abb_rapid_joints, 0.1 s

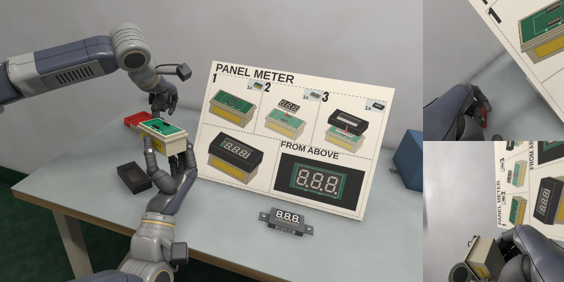R joints -78 54 110 60 86 -75 -25, 497 163 189, 5 67 74, 100 -3 -3, 36, tips 14 21 124, 21 72 125, 3 72 125, -13 72 122, -28 68 109. L joints 46 69 -69 77 34 -81 51, 625 339 116, 1 2 -100, -88 -48 -2, 24, tips 16 -21 107, 16 -75 109, 6 -44 75, -10 -40 66, -21 -39 59. Torso joints 534. Base. Camera 265 -189 442, 61 60 -52, 73 -69 6
T_ROB_R: MoveAbsJ [-77.9,54.3,110.1,59.6,86.4,-74.8,-25.1], vmax, fine, tool0;
T_ROB_R: g_MoveTo 35.5;
T_ROB_R: Set_thumb [14.2,21.5,124.1];
T_ROB_R: Set_index [20.6,71.8,125.4];
T_ROB_R: Set_middle [3.2,72.2,125.3];
T_ROB_R: Set_ring [-12.8,72.4,121.5];
T_ROB_R: Set_little [-27.7,67.6,109.4];
T_ROB_L: MoveAbsJ [46.2,68.8,-68.8,77.4,33.6,-81.1,50.7], vmax, fine, tool0;
T_ROB_L: g_MoveTo 23.6;
T_ROB_L: Set_thumb [16.4,-20.6,106.9];
T_ROB_L: Set_index [16.1,-74.6,108.9];
T_ROB_L: Set_middle [6.1,-43.7,74.6];
T_ROB_L: Set_ring [-9.8,-40.3,66.4];
T_ROB_L: Set_little [-21.4,-39.1,59.5];
Set_torso [534.4];
Set_base [0.0,0.0,0.0];

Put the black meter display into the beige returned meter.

T_ROB_R: MoveAbsJ [-78.0,54.3,110.1,59.7,86.4,-74.8,-25.1], vmax, fine, tool0;
T_ROB_R: g_MoveTo 21.0;
T_ROB_R: Set_thumb [17.7,63.6,106.1];
T_ROB_R: Set_index [20.1,46.8,117.4];
T_ROB_R: Set_middle [3.9,58.4,121.2];
T_ROB_R: Set_ring [-11.8,65.4,119.8];
T_ROB_R: Set_little [-27.6,68.0,109.4];
T_ROB_L: MoveAbsJ [41.2,69.0,-68.7,81.1,31.7,-86.3,57.1], vmax, fine, tool0;
T_ROB_L: g_MoveTo 20.6;
T_ROB_L: Set_thumb [16.9,-21.8,106.2];
T_ROB_L: Set_index [17.1,-70.7,107.5];
T_ROB_L: Set_middle [6.1,-43.7,73.6];
T_ROB_L: Set_ring [-9.8,-40.3,65.4];
T_ROB_L: Set_little [-21.3,-39.1,58.9];
